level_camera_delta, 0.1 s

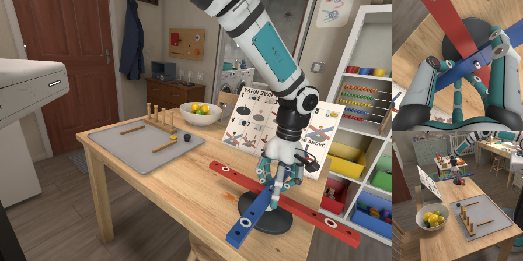R 257 348 447, 0 100 -4, -76 2 65, 27, tips 0 -23 146, 89 -29 145, 12 17 145, -12 17 145, -89 -29 145. Base. Camera 1175, 3 40 92, 100 -8 0

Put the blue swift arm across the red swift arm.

R500504500500500500485t500526484i501500499m504481492r497479491l499500500
